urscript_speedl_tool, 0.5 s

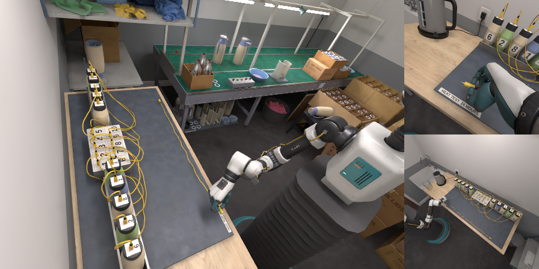R 245 796 393, 14 93 -33, -81 -9 -58, 0, tips 18 37 105, 18 58 107, 7 45 63, -10 43 55, -22 42 50. Base. Camera 870, 15 68 71, 98 -21 0

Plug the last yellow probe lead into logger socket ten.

speedl(in_tool([-0.062, 0.123, -0.085, -0.20, -0.77, -0.58]), a=5)
rq_move(255)
set_thumb([0.001, 0.005, -0.002])
set_index([0.000, -0.003, -0.002])
set_middle([0.000, 0.000, 0.000])
set_ring([0.000, 0.000, 0.000])
set_little([0.000, 0.000, 0.000])
set_base([0.000, 0.000, 0.000])
